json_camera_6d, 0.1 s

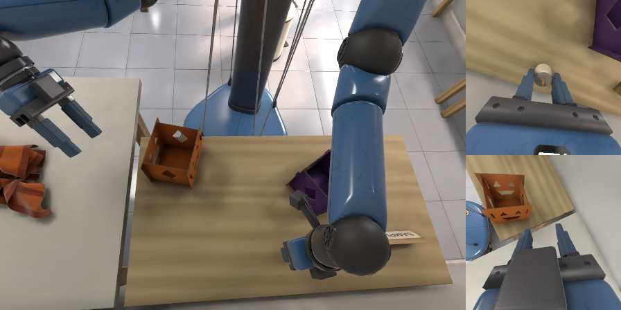R -283 -29 465, 50 72 48, -23 64 -73, 50. L 134 205 525, -11 40 91, 97 -16 19, 36. Base. Camera 620, 8 -38 -92
{"right": {"position": [-0.283, -0.029, 0.465], "rotation": [0.835, -0.255, -0.487, -0.232, 0.640, -0.732], "gripper": 0.050}, "left": {"position": [0.134, 0.205, 0.525], "rotation": [-0.225, -0.902, 0.370, 0.968, -0.162, 0.194], "gripper": 0.036}, "base": [0.000, 0.000, 0.000]}

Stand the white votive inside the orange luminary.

{"right": {"position": [-0.283, -0.030, 0.465], "rotation": [0.835, -0.255, -0.487, -0.231, 0.640, -0.733], "gripper": 0.050}, "left": {"position": [0.120, 0.172, 0.483], "rotation": [-0.302, -0.881, 0.364, 0.936, -0.203, 0.287], "gripper": 0.032}, "base": [0.000, 0.000, 0.000]}
